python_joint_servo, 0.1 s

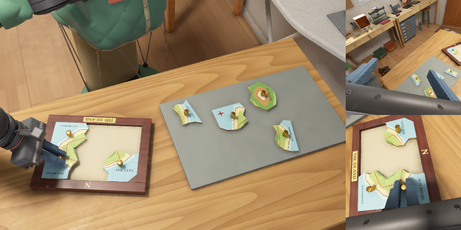R joints 124 99 -115 131 -74 69 -24, 536 -444 48, 29 48 -83, 83 -56 -3, 12. L joints 91 57 -44 110 -81 71 -18, 717 246 461, 58 -67 -46, -81 -42 -40, 110. Torso joints 483. Camera 1066 -467 913, -46 32 -83, 57 82 0
right.servo_j([2.160, 1.725, -2.012, 2.283, -1.284, 1.198, -0.422])
right.gripper.move(0.012)
left.servo_j([1.586, 0.997, -0.775, 1.921, -1.414, 1.238, -0.312])
left.gripper.move(0.110)
torso.move(0.483)

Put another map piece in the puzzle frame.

right.servo_j([2.150, 1.710, -2.008, 2.292, -1.329, 1.215, -0.400])
right.gripper.move(0.000)
